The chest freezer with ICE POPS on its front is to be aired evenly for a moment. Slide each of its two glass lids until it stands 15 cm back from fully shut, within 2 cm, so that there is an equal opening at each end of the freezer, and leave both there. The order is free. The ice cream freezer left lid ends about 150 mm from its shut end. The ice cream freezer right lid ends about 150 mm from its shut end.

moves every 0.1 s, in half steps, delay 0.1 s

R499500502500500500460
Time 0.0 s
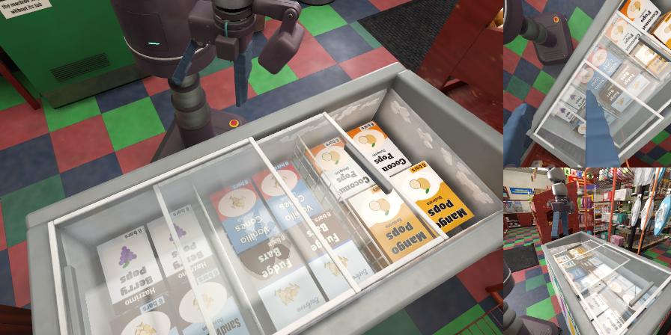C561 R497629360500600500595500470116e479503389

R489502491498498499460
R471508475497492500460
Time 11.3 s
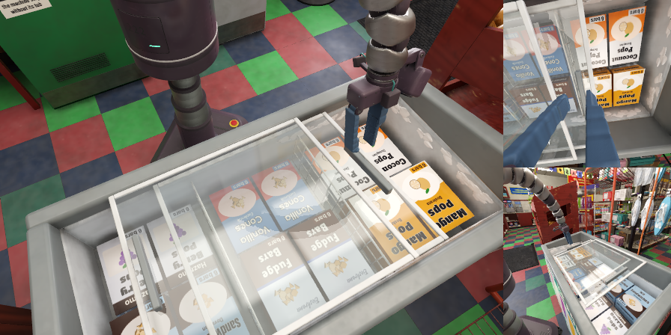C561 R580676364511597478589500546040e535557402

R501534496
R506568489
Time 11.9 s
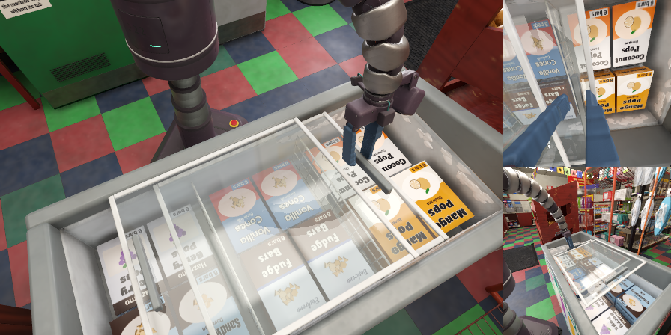C561 R581690362510597479589501546040e536571398

R499500502
R499500502500500500471
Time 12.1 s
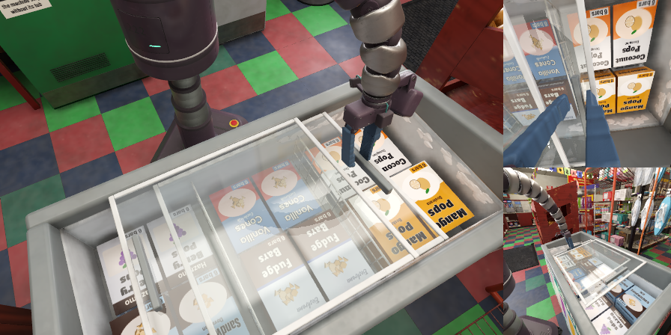C561 R581690362511597478589500546040e536572397

hold
R499498502
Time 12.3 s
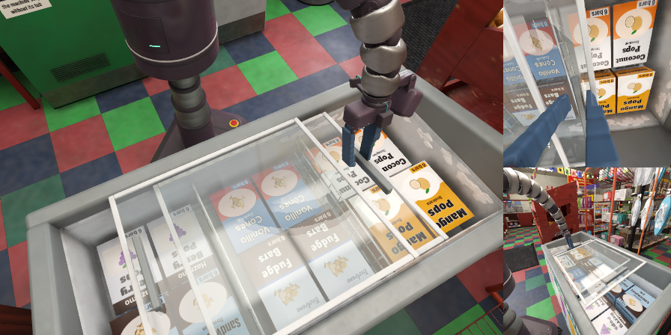C561 R581690362510597479589501546031e536572397

hold
hold
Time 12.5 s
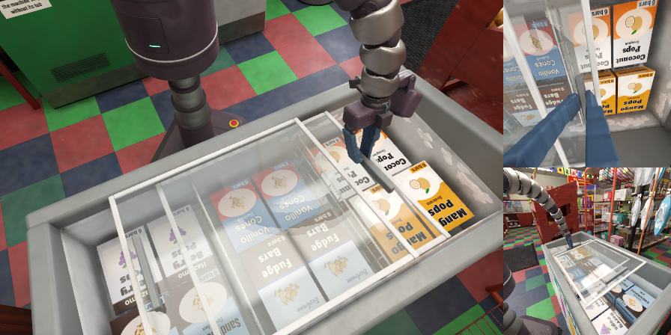C561 R581691362511597479589500546016e535572397

hold
R502496504500500500494
R513496510
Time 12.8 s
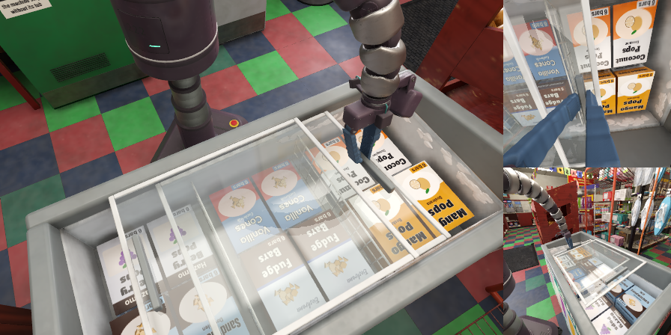C561 R581691362511597479589500546016e535572397

R528496517
R547496527
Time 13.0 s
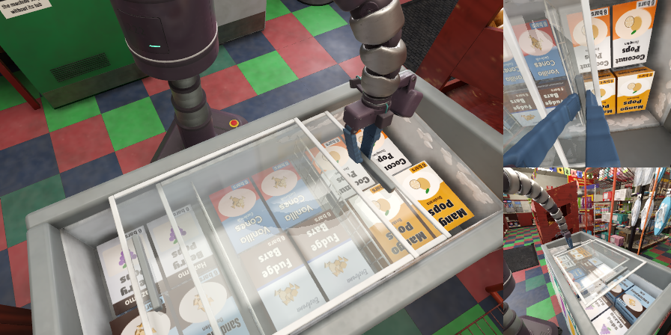C561 R582691362511597479589500546016e536573397

R561496535
R572496541
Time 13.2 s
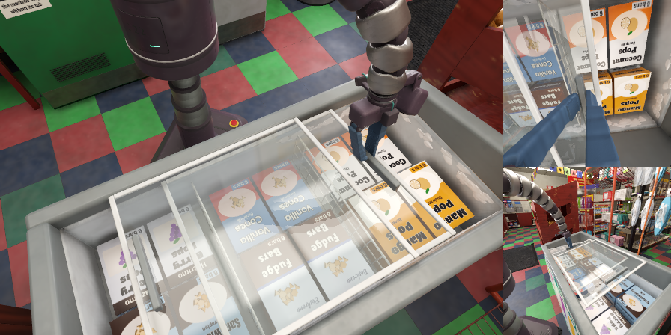C561 R586691365510597479589501546016e538575399

R578496543
R575496541e549534551
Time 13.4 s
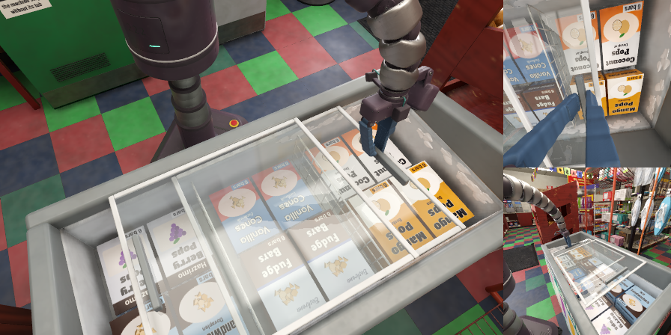C561 R593690368509598480589501546016e541580401

R563498534e548522553
R546498526e536522546
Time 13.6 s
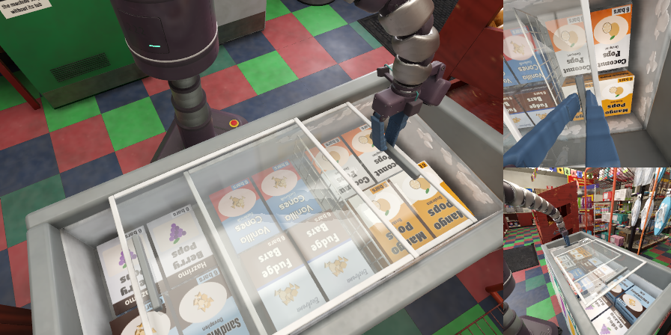C561 R601690373510598481589500546016e546585405

R528498517
R515498510496500499500
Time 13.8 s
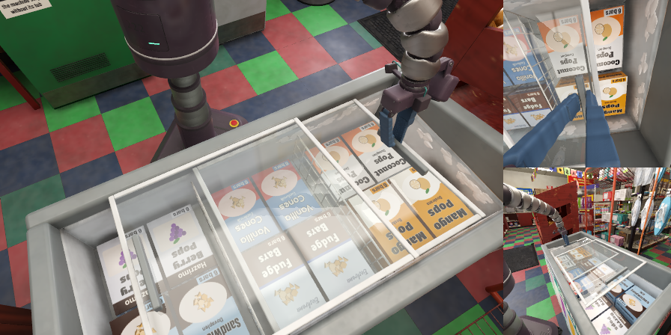C561 R606690375510598480589500546016e549587410

hold
hold
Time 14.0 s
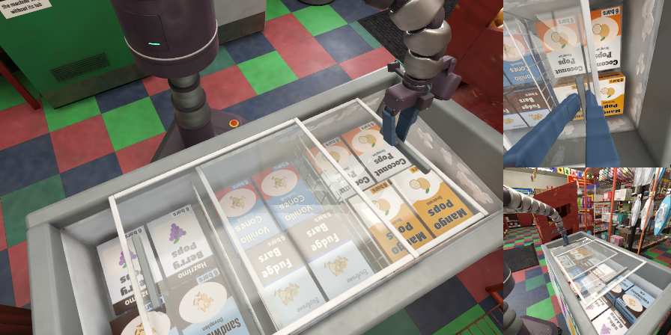C561 R608690376510597480589500546016e550589411

hold
R500498503497500500524
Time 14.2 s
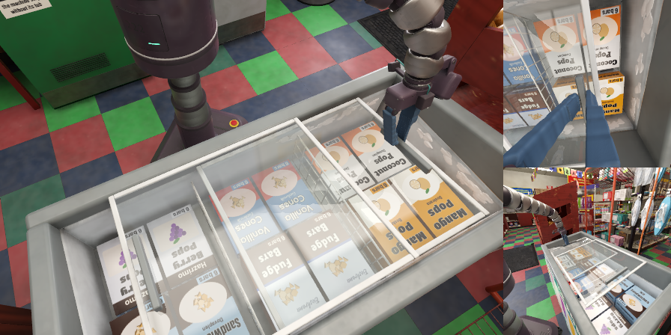C561 R608690376511597479589500546016e550589412

hold
hold
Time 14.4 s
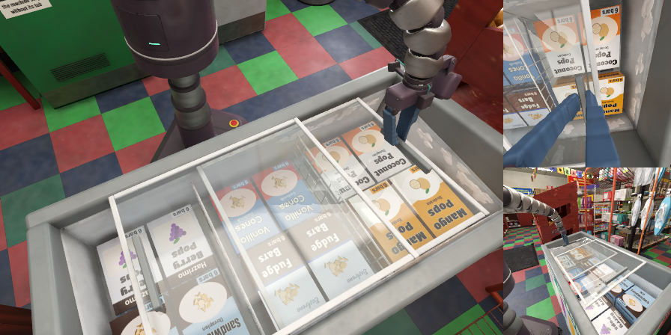C561 R608690376511597479589500546018e550589412

hold
R499494502
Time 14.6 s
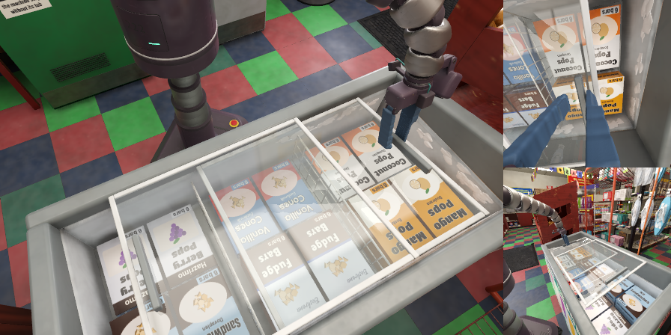C561 R609690376511597478589501546040e551589412

R498470506
R497440513
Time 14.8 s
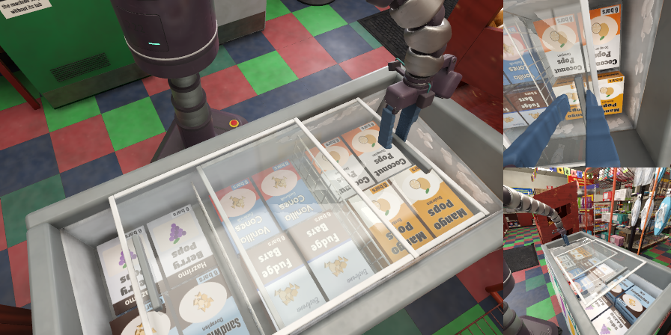C561 R609690376511597478589501546040e551588412

R496410522
R489400530502500501540
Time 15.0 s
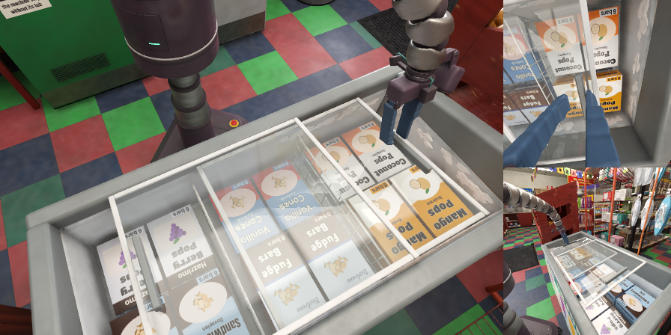C561 R609684378511597478589500546040e551580413

R483394535503500502540
R478398541502500504540
